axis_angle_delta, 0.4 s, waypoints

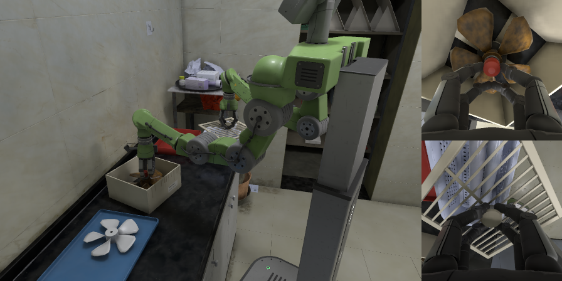R 506 -273 196, 0 0 -100, -87 -50 0, 6, tips 20 -10 145, 18 12 145, -18 8 145, -18 -10 145. L 622 201 102, 0 0 -100, 59 -80 0, 23, tips 18 19 146, 18 -20 146, -18 -5 141, -18 5 141. Base. Camera -236 938 788, 52 -74 -43, -82 -58 0

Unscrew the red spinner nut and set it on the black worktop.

right position: 0.0 0.0 0.0; gripper: 0.0; thumb: -0.5 2.4 -1.4; index: 0.5 -4.1 -3.1; middle: 0.5 -3.6 -2.8; ring: 0.5 3.5 -2.3
left position: 1.4 -0.7 0.1; rotation: 0.01 0.00 1.00 55.1; gripper: 0.8; thumb: 0.0 -1.5 -0.5; index: 0.0 2.0 -0.8; middle: 0.0 0.5 -0.2; ring: 0.0 -0.5 -0.2
